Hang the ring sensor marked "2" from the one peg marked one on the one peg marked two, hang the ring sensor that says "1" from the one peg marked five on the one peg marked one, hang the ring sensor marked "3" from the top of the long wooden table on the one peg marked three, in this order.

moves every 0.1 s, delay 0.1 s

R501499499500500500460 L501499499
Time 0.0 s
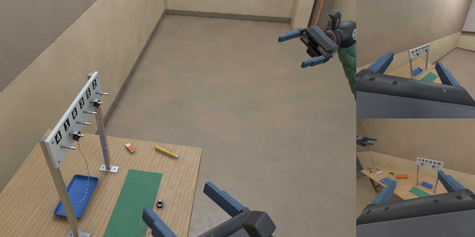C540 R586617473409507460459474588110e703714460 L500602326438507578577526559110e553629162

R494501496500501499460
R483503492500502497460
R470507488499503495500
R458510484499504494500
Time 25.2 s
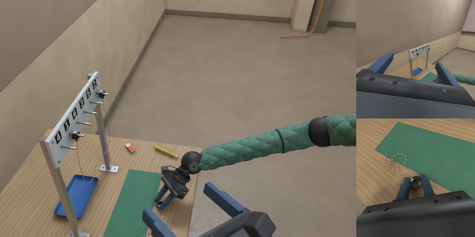C540 R481767441439570463448500585029e638699474 L500602325438507578577526559110e553629162

R501488500
R501475500501499500500
R500461501507493504500
R500453500514487509500e497485512
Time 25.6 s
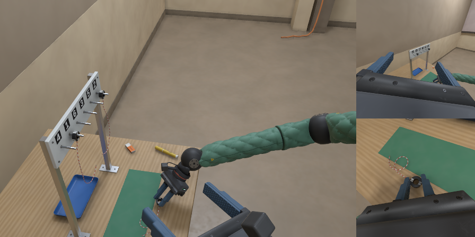C540 R481758441439571463444495583029e638696477 L500602325438507578577526559110e553629162

R500448501518484511500
R499446500519482512500
R497444502521481512500
R496447502521482511500
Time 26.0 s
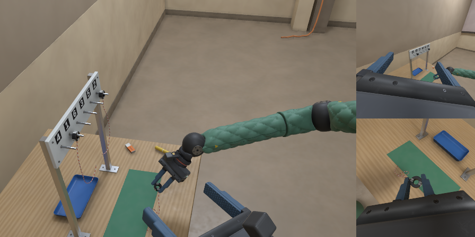C540 R480736441436570468429463560029e639686485 L500602325438507578577526559110e553629162

R495447502521481511500
R494445502522480511500
R492446502523481511500
R490446502524481511500
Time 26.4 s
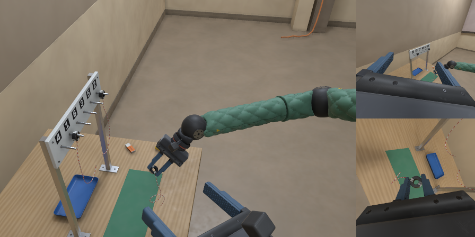C540 R477714443433569472426437523029e636674492 L500602326438507578577526559110e553629162

R488447502525480510500
R485447504526479510500
R480451505525480509500
R475452506527479509500
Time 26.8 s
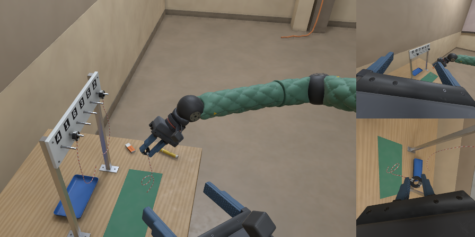C540 R470692444430568478436427475029e629663495 L500602326438507578577526559110e553629162

R472455506528479509500
R470458507528480509500
R467460508527480508500
R465462508527480507500
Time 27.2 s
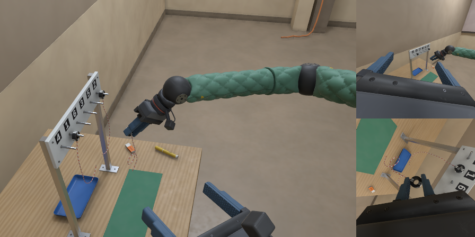C540 R456675447428567483460440431029e617653494 L500602326438507578577526559110e553629162

R466468508524483506500
R471476506520487504500
R478483505514491503500
R486489503509494502500
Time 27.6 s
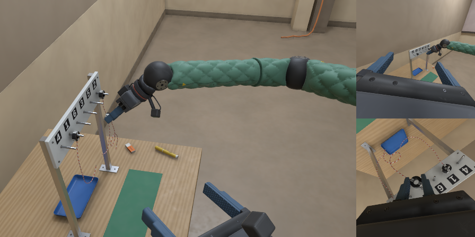C540 R443664450427567488480462410029e605645490 L500602325438507578577526559110e553629162

R495495502
R500497500
hold
hold
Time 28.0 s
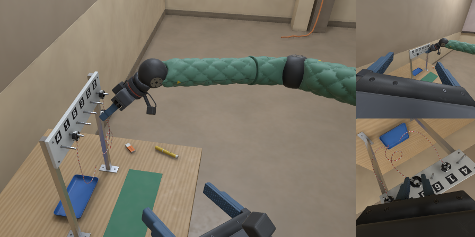C540 R441663451426567489483466408029e604644489 L500602325438507578577526559110e553629162

hold
hold
R501498500
R499498500
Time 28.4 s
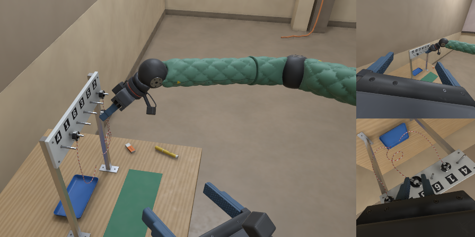C540 R441663451426567489483465408029e604644489 L500602325438507578577526559110e553629162

R494498501
R490499502
R488499503
R487499503
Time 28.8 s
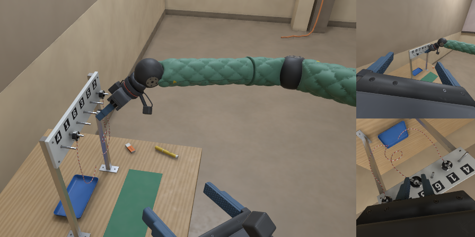C540 R437663451426567489483465408029e600644487 L500602325438507578577526559110e553629162

R487499503
R488499502
R490500502
R493500502
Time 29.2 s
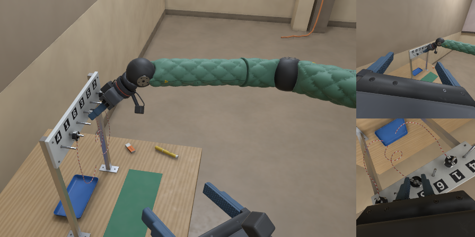C540 R431664452426567489483465408029e596643484 L500602325438507578577526559110e553629162

hold
R501498501
hold
hold
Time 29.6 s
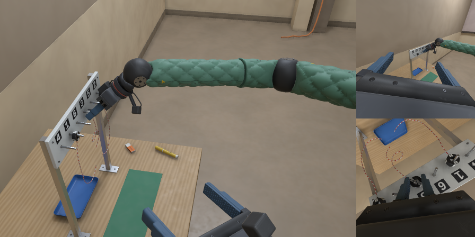C540 R430664453426567489483465408029e595643483 L500602325438507578577526559110e553629162

R501498500500500500514
hold
hold
hold
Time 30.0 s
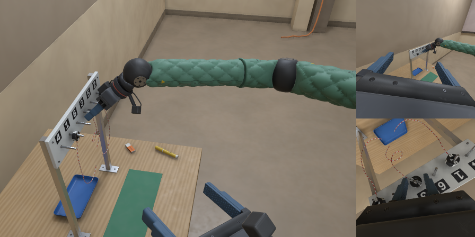C540 R430664453426567489483466408043e595643483 L500602325438507578577526559110e553629162

hold
hold
hold
hold
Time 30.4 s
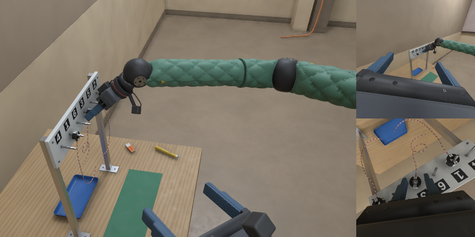C540 R430664453426567489483466408043e595643483 L500602325438507578577526559110e553629162

R511497499
R522494498
R533490499
R540486498
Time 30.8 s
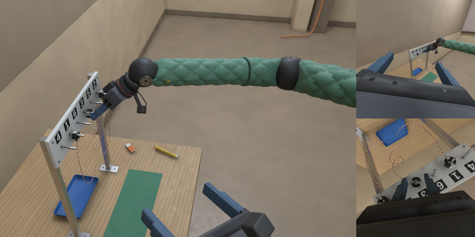C540 R437662452426567489483466408043e601643488 L500602325438507578577526559110e553629162

R544483499
R544481499500499500500
R540483499
R532485498
